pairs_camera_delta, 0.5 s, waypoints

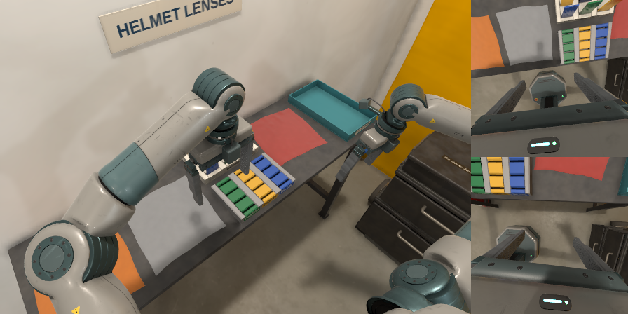R 368 34 873, -16 64 75, 82 -33 46, 128. L -31 62 677, -1 65 76, 77 -48 42, 128. Base. Camera 829, 1 -65 -76

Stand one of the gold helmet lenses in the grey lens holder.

R: position x=-96 y=-12 z=+35 rotation rx=+1.3 ry=-6.0 rz=+5.5 | L: position x=+0 y=+0 z=+0 | base forward=+0 left=+0 turn_left=+0.0
